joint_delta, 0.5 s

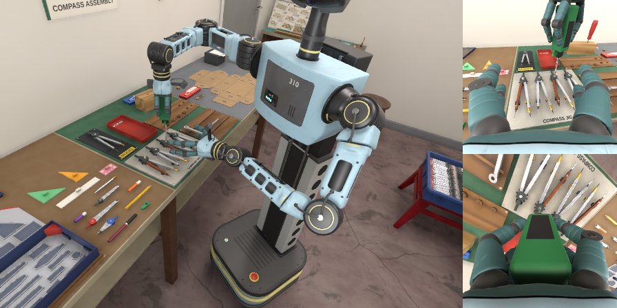R joints 92 92 -94 126 89 -89 -26, 357 -365 170, -1 1 -100, 50 87 1, 35, tips 19 -25 130, 19 26 131, -19 24 130, -19 -23 130. L joints 32 23 -78 113 3 -19 123, 357 -184 151, 34 -92 -18, -94 -34 0, 112, tips 19 66 131, 19 -66 131, -19 -66 131, -19 66 131. Torso joints 720. Base. Camera 732 516 731, -51 -60 -62, -81 57 11

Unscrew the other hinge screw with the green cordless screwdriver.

R518499526502526464495485t500525490i500462482m502464482r500535482 L499501500501499501500500i500500500 B500500500
